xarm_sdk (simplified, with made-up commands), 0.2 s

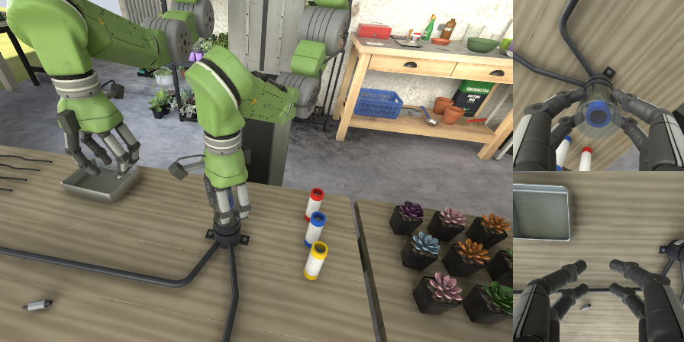R 512 -210 165, 0 0 -100, 0 100 0, 30, tips 18 -23 147, 18 23 146, -18 23 146, -18 -23 146. L 516 22 103, 0 0 -100, -81 -59 0, 34, tips 19 25 146, 18 -25 146, -18 -27 146, -18 26 146. Base. Camera 842 121 477, -77 -10 -63, -17 98 5
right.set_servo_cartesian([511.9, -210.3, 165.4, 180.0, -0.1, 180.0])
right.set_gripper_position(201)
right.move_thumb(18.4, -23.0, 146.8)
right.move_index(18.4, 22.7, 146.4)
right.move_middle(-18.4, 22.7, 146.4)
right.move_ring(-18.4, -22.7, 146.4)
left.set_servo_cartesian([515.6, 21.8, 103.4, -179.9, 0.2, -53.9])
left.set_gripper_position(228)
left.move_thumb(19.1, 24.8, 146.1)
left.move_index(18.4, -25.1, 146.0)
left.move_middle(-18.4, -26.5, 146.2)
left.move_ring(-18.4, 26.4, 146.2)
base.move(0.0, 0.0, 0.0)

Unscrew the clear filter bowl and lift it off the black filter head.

right.set_servo_cartesian([511.8, -210.4, 165.3, 180.0, 0.0, 180.0])
right.move_thumb(18.4, -23.3, 146.8)
right.move_index(18.4, 23.1, 146.5)
right.move_middle(-18.4, 23.1, 146.5)
right.move_ring(-18.4, -23.1, 146.5)
left.set_servo_cartesian([515.2, 21.5, 103.3, -180.0, 0.3, -51.1])
left.set_gripper_position(127)
left.move_thumb(18.1, 12.8, 142.1)
left.move_index(19.4, -6.2, 139.9)
left.move_middle(-17.4, -6.5, 140.1)
left.move_ring(-17.4, 6.3, 139.4)
base.move(0.0, 0.1, 0.0)
